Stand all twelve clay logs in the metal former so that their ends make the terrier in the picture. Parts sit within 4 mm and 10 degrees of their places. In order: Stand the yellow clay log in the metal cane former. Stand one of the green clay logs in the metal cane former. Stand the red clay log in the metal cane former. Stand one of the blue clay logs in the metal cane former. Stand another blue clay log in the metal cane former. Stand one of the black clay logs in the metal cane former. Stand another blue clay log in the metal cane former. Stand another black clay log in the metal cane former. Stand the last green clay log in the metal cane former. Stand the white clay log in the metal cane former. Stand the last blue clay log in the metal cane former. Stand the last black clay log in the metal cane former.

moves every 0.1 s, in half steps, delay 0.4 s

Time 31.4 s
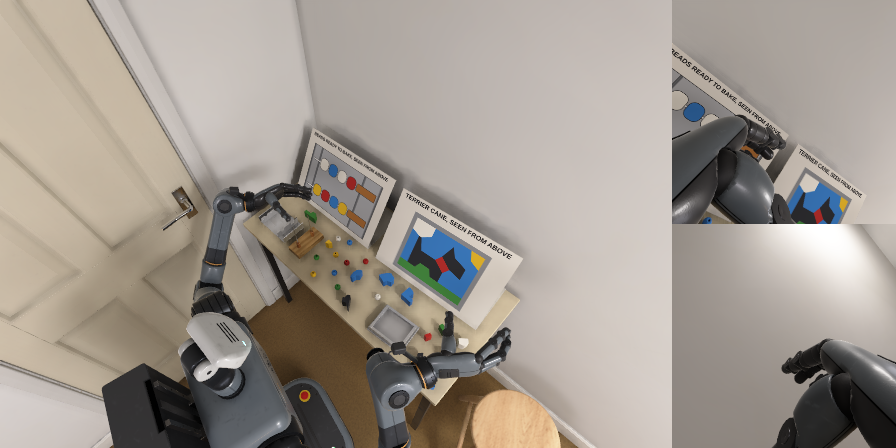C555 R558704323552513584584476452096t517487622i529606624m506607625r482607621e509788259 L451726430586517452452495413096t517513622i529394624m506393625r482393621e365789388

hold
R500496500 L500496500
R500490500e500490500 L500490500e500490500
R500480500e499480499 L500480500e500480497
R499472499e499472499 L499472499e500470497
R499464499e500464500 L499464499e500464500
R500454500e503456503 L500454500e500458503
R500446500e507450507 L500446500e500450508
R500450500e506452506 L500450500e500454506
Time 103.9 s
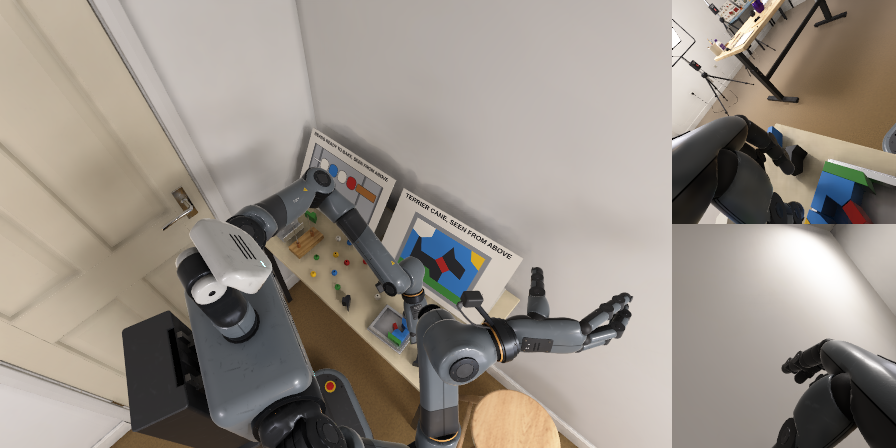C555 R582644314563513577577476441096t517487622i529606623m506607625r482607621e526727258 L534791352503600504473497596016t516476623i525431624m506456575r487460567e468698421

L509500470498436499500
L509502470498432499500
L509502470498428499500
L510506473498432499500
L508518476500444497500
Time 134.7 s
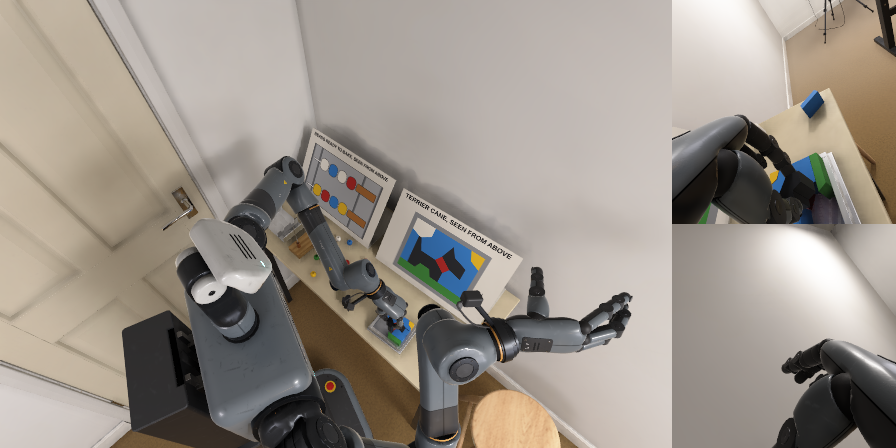C555 R582644314563513577577476441096t517487622i529606623m506607625r482607621e526727258 L518788360501600500411501546010t516472623i525437625m506455563r486457556e446695431

L499500492519498494500
L498500489522498494500
L498498489520498492500
L497500490520498492500
L496502492519496494500
L498504496512498497500t504488497
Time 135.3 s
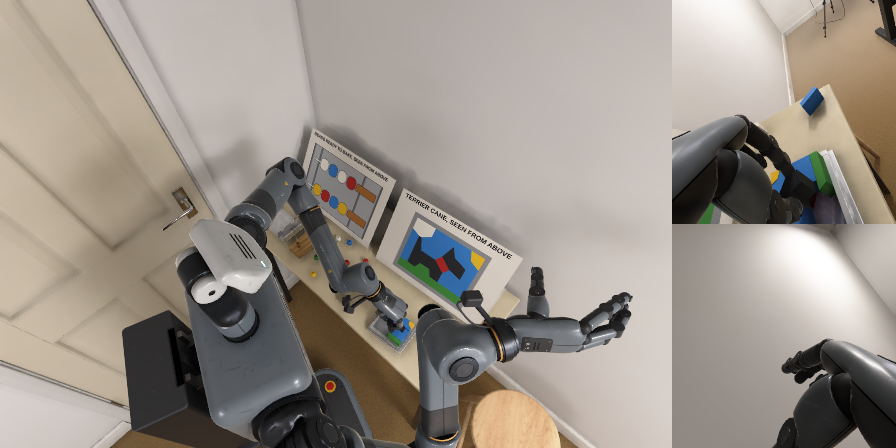C555 R582644314563513577577476441096t517487622i529606623m506607625r482607621e526727258 L518788360502600507411499546010t516472623i525437625m506455563r486457556e448697430

L498508499
L500512503
L500508497
L499502494
L500502497493500503500
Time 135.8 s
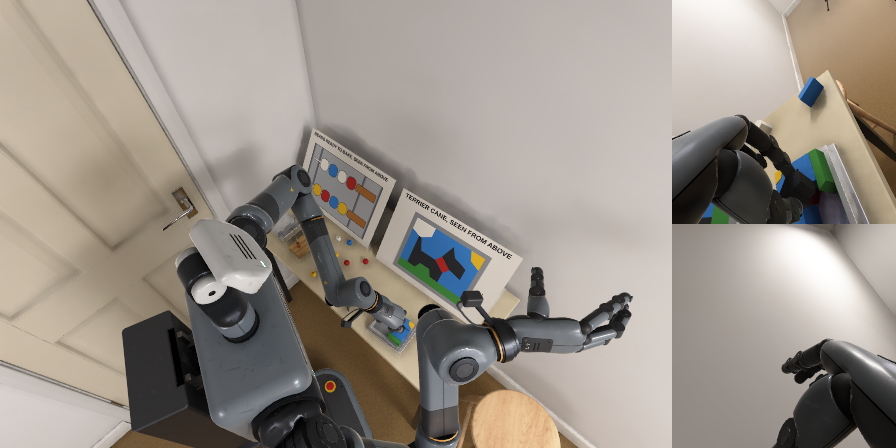C555 R582644314563513577577476441096t517487622i529606623m506607625r482607621e526727258 L518789358507597523410496543010t516472623i525437625m506455563r486457556e451701427

L502506504486500505500
L503508510483500507500
L503510510483500507500
L503510510484500505500
L503508507484500505500
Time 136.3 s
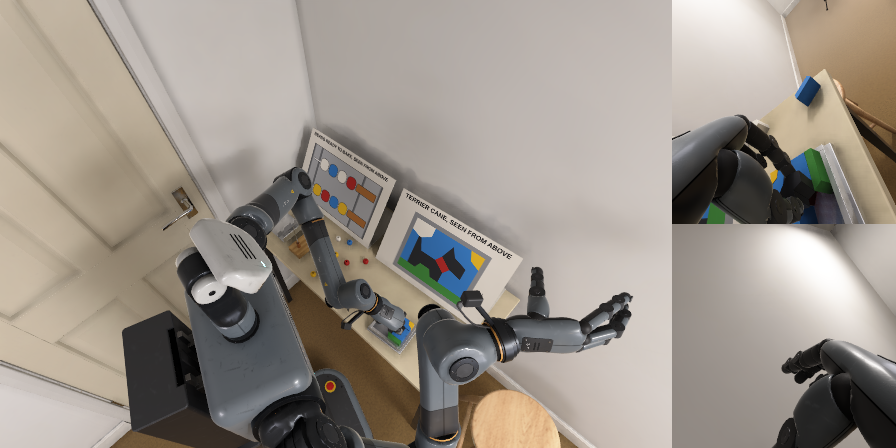C555 R582644314563513577577476441096t517487622i529606623m506607625r482607621e526727258 L518791358507597522410496543010t517472623i525437625m506455563r486457556e451702427

L503508507486500505500
L501508506489500505500
L500506503493500503500
L500504503
L502506501
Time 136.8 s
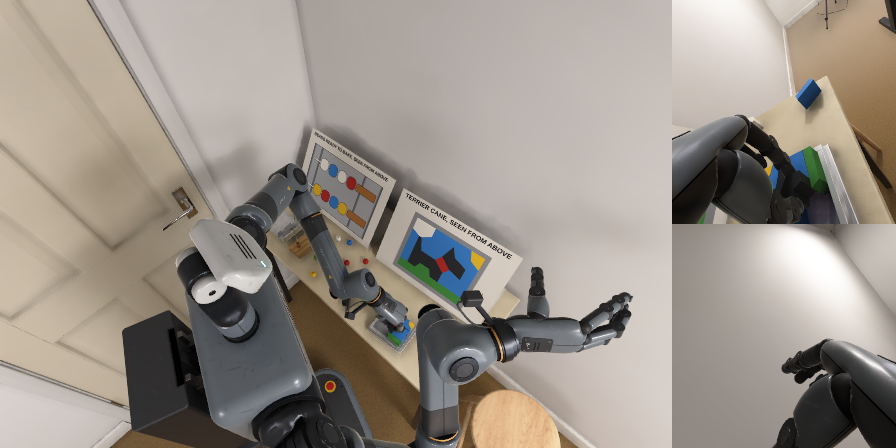C555 R582644314563513577577476441096t517487622i529606623m506607625r482607621e526727258 L519793360501600506410498544010t517472623i525437625m506455563r486457556e448700429

L503510500
L501510498
L500504500e506498499
hold
L500500500e496504499
